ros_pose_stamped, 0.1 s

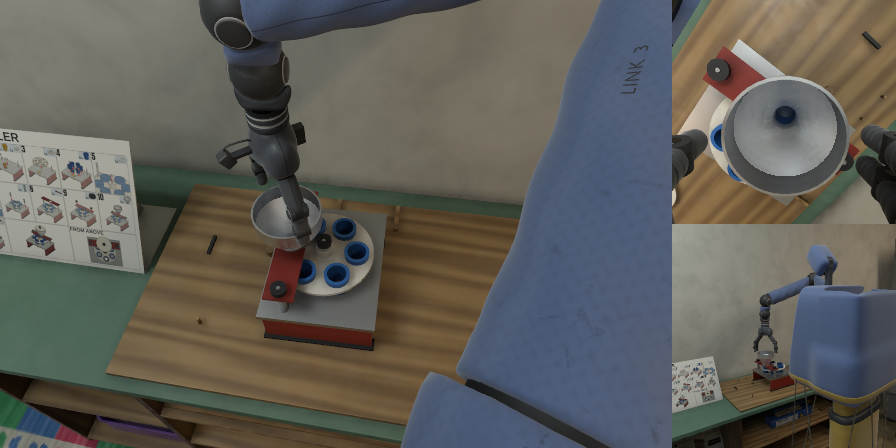R 668 -81 281, 0 0 -100, 89 46 0, 135, tips 0 -80 177, 15 78 178, -15 78 178. Camera 141 -215 907, 61 6 -79, 4 -100 -4
pose: {position: {x: 0.6675, y: -0.0805, z: 0.2811}, orientation: {x: -0.520, y: -0.854, z: 0.002, w: 0.002}}
gripper: {position: 0.1354}
thumb: {thumb_x: 0.0000, thumb_y: -0.0799, thumb_z: 0.1766}
index: {index_x: 0.0152, index_y: 0.0778, index_z: 0.1781}
middle: {middle_x: -0.0152, middle_y: 0.0783, middle_z: 0.1784}

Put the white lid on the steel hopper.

pose: {position: {x: 0.6667, y: -0.0822, z: 0.2903}, orientation: {x: -0.520, y: -0.854, z: 0.001, w: 0.001}}
gripper: {position: 0.1252}
thumb: {thumb_x: 0.0000, thumb_y: -0.0699, thumb_z: 0.1766}
index: {index_x: 0.0152, index_y: 0.0698, index_z: 0.1781}
middle: {middle_x: -0.0152, middle_y: 0.0703, middle_z: 0.1784}
